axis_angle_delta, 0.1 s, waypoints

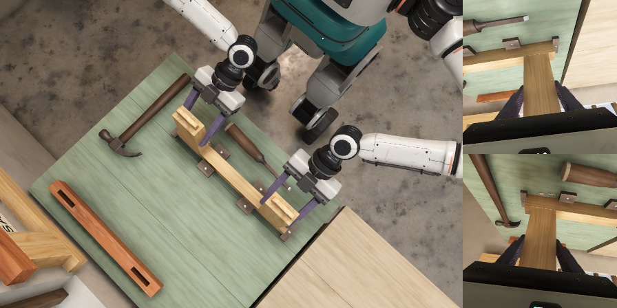R 516 -12 163, 71 0 -71, 0 100 0, 75. L 513 289 163, 71 0 -71, 0 100 0, 75. Base. Camera 642 248 1144, -15 -14 -98, -70 72 0

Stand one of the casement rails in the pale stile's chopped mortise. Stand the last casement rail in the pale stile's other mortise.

right position: 0.0 0.0 0.0; rotation: 0.30 0.90 -0.31 0.7; gripper: 9.8
left position: 0.0 0.0 0.0; rotation: -0.66 0.54 0.52 0.4; gripper: 9.8
base: 0.0 0.0 0.0
